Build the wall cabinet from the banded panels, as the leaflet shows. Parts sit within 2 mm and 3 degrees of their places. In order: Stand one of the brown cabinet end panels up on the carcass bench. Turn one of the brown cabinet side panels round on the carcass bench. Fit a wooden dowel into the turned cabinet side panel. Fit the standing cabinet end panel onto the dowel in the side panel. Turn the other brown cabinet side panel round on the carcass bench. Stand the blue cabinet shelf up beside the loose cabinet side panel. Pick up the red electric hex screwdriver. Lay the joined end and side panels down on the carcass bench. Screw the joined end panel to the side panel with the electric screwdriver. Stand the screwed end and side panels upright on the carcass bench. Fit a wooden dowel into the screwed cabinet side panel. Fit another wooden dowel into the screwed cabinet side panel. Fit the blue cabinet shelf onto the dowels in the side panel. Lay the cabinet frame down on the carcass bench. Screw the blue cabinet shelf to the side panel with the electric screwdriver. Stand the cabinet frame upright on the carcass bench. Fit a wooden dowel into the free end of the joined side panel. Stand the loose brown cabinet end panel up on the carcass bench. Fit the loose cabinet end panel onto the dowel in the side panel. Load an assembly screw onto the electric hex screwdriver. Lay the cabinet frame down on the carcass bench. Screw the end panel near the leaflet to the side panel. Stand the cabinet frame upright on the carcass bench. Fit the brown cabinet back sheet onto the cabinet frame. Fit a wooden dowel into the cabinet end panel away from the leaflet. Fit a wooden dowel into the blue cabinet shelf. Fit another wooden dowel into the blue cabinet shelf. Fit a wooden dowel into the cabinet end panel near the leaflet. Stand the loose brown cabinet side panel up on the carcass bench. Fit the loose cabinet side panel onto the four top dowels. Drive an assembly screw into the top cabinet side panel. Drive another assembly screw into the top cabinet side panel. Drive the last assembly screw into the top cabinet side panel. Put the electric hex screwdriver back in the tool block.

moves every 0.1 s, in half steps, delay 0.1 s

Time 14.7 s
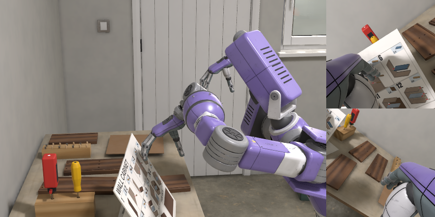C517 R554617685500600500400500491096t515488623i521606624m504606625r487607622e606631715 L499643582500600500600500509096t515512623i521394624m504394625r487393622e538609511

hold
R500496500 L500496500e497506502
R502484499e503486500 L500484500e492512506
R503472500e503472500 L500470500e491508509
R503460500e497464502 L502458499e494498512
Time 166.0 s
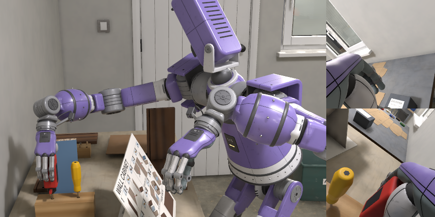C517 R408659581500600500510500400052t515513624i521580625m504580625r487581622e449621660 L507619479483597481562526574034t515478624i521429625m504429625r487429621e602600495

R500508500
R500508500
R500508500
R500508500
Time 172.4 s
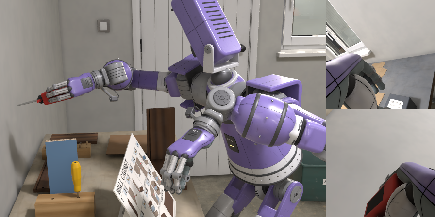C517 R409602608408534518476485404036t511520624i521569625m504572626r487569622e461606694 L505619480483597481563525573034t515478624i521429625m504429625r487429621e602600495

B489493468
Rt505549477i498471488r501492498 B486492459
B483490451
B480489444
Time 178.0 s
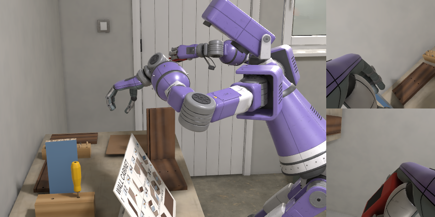C517 R517602782465534587406485469036t517521624i519571625m503572625r487564621e619606784 L461619632475597504596526486034t515478624i521429625m504428625r487429621e524600559

R514500502 L532502548492526501500
Rt502549476r501499500 L539504557488532500500m500499500
L541504560488534500500
R500498500 L541504562488534500500
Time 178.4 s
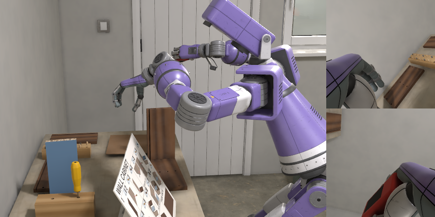C517 R520602782467534588406484471036t516521624i519571625m503572625r487564621e621606783 L467619642475597502591525467045t515483624i521423625m504423625r487423621e520600562

Ri501468487r501501500 L541504562488534500500
L541502562490534501500e474494531
L539502559490532501500e474492533
L541504562488534500500e471494539
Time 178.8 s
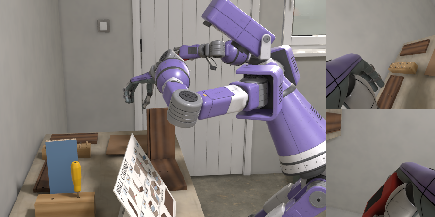C517 R520602783468534588406484472036t516521624i517571625m503572625r486564621e621606783 L476620655474597500579521442045t515483624i521423625m504423625r487423621e514600568

L541504562488534500500e470496543
L541504560490534501500e474492543
Rt502549477i503467487 L541504560490534501500e474496549
L541502560490534503500e475492553
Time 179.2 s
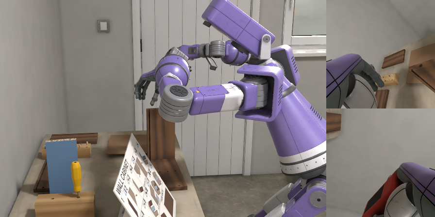C517 R520602783468534588406484472036t516521624i517571625m503572625r486564621e621606783 L485621669473596498561515422045t515483624i521423625m504423625r487423621e508598578

L541504560488534500500
Rt502549477r502500500 L541502562488534500500
L541504562488532500500
L541506560490532501500
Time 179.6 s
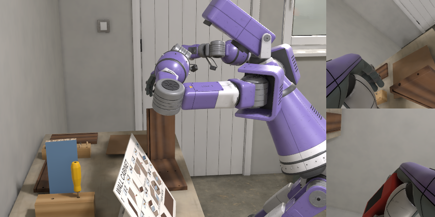C517 R520602783468534588406484472036t515521624i518571625m503572625r486564621e621605783 L494622682471596496539508408045t515483624i521423625m504423625r487423621e502597590

L536520551490530501500
L529536544492526501500
L517540524
L507536507500504500500
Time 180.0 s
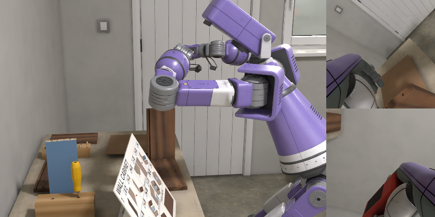C517 R520602783468534588406484472036t515521624i518571625m503572625r486564621e621605783 L502626694470595495517500401045t515483624i521423625m504423625r487423621e499598603

L500522500
hold
hold
hold
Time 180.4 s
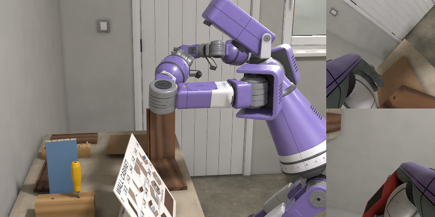C517 R520602783467534588406484471036t515521624i518571625m503572625r486564621e621605783 L502631695469595495515500401045t515483624i521423625m504423625r487423621e499601603

Rt501549477r502499500 L502520500t500495500i500505500m500505500r500504500
L502542500500498500500e500516498
L500552500m500505500r500505500
L500554500t500489498i500505499m500502499
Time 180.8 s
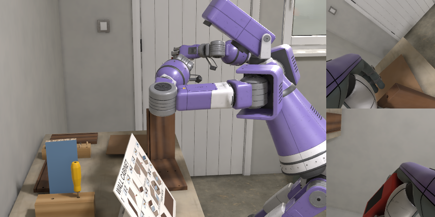C517 R520602783468534588406484471036t514521624i518570625m503572625r486565621e621605783 L502637695470595495516500401036t515479624i521427625m504427625r487426621e499603603

L500548500t500499500i500501500m500501500r500501500
L500534500t500492498i500505499m500503499
L502518500t500505501i500499501m500500501
hold
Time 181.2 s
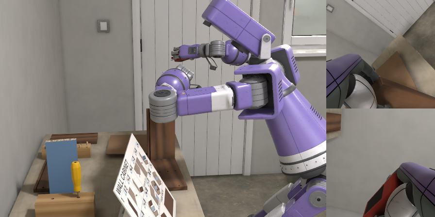C517 R520602783467534588406484471036t513521624i518570625m503572625r486565622e621606783 L502646695470595495516500401026t515472623i521432625m504430624r487428621e499608602

L500500500
hold
Lt500497500i500504500m500503500r500502500
Lt500494500i500506500m500506500r500504500
Li500506500
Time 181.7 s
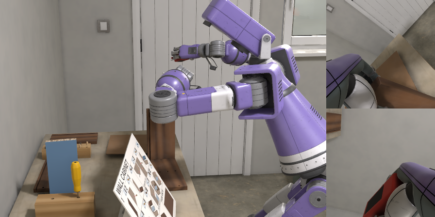C517 R520602783467534588406484471036t513521624i518570625m503572625r486565622e621606783 L502647695470595495516500401032t515477625i521430626m504430626r487428621e499609602

Lt500495500i500506500m500506500r500504500
Lt500495500i500506500m500506500r500504500
Li500506500m500506500r500504500
Lt499496500i500507500m500506500r500504500
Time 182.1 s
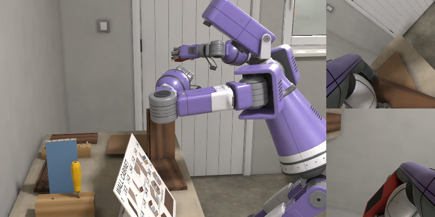C517 R520602783467534588406484471036t513521624i518570625m503572625r486565622e621606783 L502647695470595495516500401017t516470625i521438626m504437626r487434621e499609602

Li500501500m500506500r500504500
Lt500494498i500505498m500502499r500508500
Lt501487495i500508496m500503497r500509500
Lt502481493i500511495m501504496
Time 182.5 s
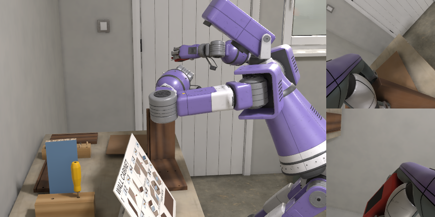C517 R520602783467534588406484471036t513521624i518570625m503572625r486565622e621606783 L502646695469595495516500401013t515469625i521441626m504441627r487440621e499609602

Lt502482494i500511496r501503499
Lm500505498r501504498
hold
hold
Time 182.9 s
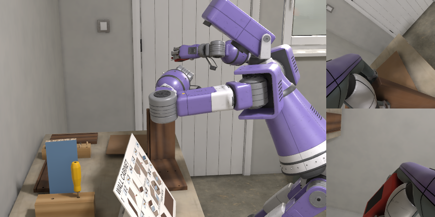C517 R520602783467534588406484471036t513521624i518570625m503572625r486565622e621606783 L502647695469595495516500401011t516468624i522442625m504441625r487442622e499609602

hold
L484494496501500492500
L469488494502500484500
L457486490505498480500
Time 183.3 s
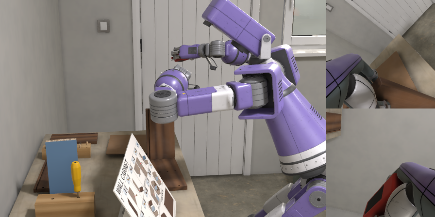C517 R520602783467534588406484471036t513521624i518570625m503572625r486565622e621606783 L500646695473596495516499401011t516468624i522442625m504441625r487442622e499609601

L451486490505498478500
L445482491506500472500
L437482490506500469500m501503499r500502499
L433488489506500470500
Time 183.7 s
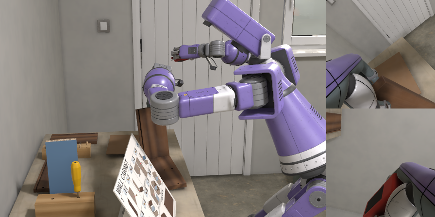C517 R520602783467534588406484471036t513521624i518570625m503572625r486565622e621606783 L490643693492600498516500401011t517468624i522442626m504442625r488444621e500608597

L433494489505500476500
L435498490e497498510
L439502488e497496510
L439508488499500506500e496500512
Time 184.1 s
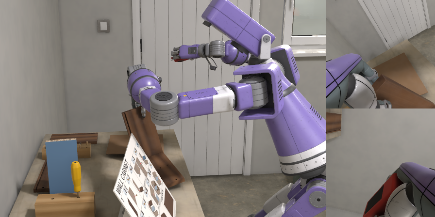C517 R520602783467534588406484471036t513521624i518570625m503572625r486565622e621606783 L475643691506600501516500401011t518468624i522441626m505442625r488445621e500609598

L441518490497500510500t498483494m500502499e499502510
L439526490496500512500
L443534491496500512500
L445540489496500512500
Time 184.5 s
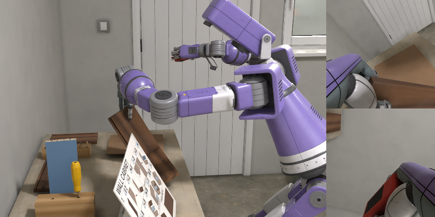C517 R520602782467534588406484471036t513521624i518570625m503572625r486565622e621606783 L462645688499600501516501401011t517468624i522441626m504442625r487444621e500609600

L449544491496500512500
L451548492496500512500
L453550492496500512500
L457554492497500510500
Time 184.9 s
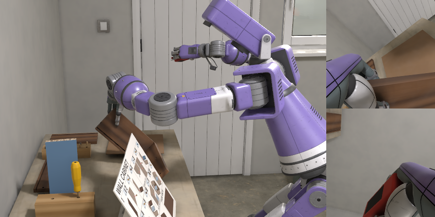C517 R520602782467534588406484471036t513521624i518570625m503572625r486565622e621606783 L449651686491600499517501401011t514468624i522442625m504442625r487443621e499611603

L460556495497500510500t504483494r501503499
L462558495496500512500
L463552493498500514500
L469554494498500512500t505483495m500503499r500506498
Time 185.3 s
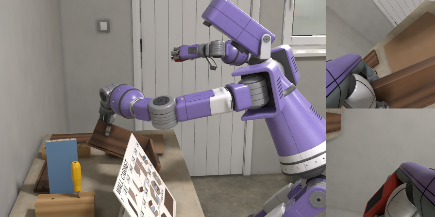C517 R520602783468534588406484472036t513521624i518570625m503572625r486565622e621606783 L440663685483599497516500401011t514468624i522442625m504441625r488441622e499616608

L472554494497500510500
L478542497499500510500e500512512
L486534498499500508500
L492526499499500506500t504482494i498509497r501507497
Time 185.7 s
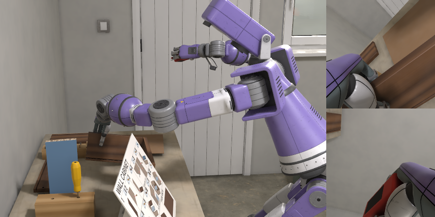C517 R520602783468534588406484471036t513521624i518570625m503572625r486565622e621606783 L433673684476597496516500401011t515468624i522443625m504441625r487441622e500620611

L494522499499498506500
L494520499
L496518499499500504500
L498510500
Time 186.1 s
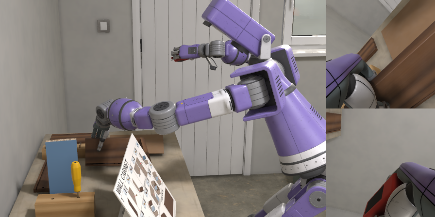C517 R520602783467534588406484471036t513521624i518570625m503572625r486565622e621606783 L431678683474596496517500401011t515468624i520443625m504441625r487441622e500622613

hold
L502500502
Li500508497r501508496
L500496500
L500496498
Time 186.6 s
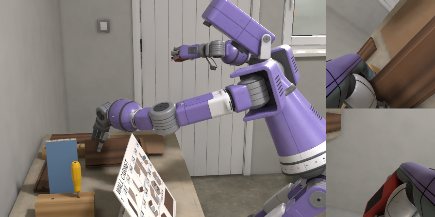C517 R520602783467534588406484471036t513521624i518570625m503572625r486565622e621606783 L431679683473596496516500401011t515468624i520443625m504441625r487441622e501623613

hold
hold
hold
Lt504483495i500507498m500502499r502507497
L500502500500500500500t502492498i500503499m500501500r501503499
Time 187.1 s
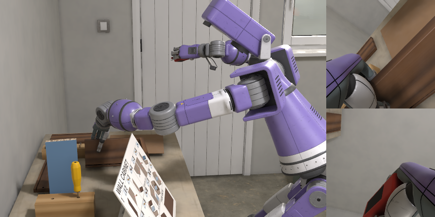C517 R520602783467534588406484471036t513521624i518570625m503572625r486565622e621606783 L431678683473596495516500401011t515468624i520443625m504441625r487442622e501623613

Lt500501500i499500500m500499500r499500500
Li500499500r499499500
Lt500501500i500498500m500498500r500498500
Lt500501500i500498500m500497500r500498500
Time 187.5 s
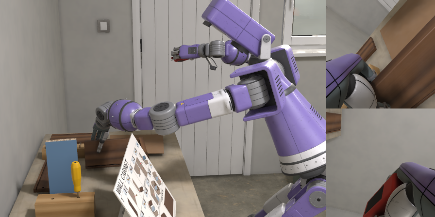C517 R520602783468534588406484471036t513521624i518570625m503572625r486565622e621606783 L431679683473596496516500401015t515471624i520441626m504440625r487440622e501623613

Lt500503500i500497500m500496500r500497500
Lt500508500i500490500m500491500r500489500
L500500500t500508500i500489500m500490500r501488500
Lt500505500
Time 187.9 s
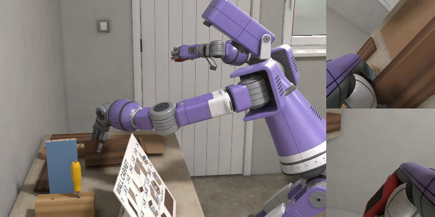C517 R520602783467534588406484471036t513521624i518570625m503572625r486565622e621606783 L431678683473596496516500401027t515476625i520434625m504433626r487433622e501623613

Li501496500
hold
hold
Lr500501500
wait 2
R490506487493496495500 L500480500
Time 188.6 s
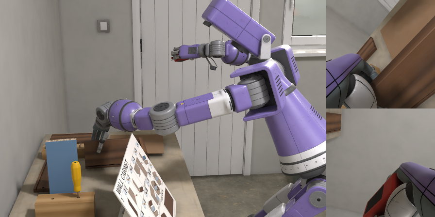C517 R520602783467534588406484471036t513521624i518570625m503572625r486565622e621606783 L431678683473596495516500401036t515479625i521428626m504428626r488427622e501623613

R477512473485490488500 L500458502
R469518462480486483500 L500438500500498500500
R463522455476484481500t504549477r501499500 L503426494502496500500
R462522453476484481500 L511432477506486501500
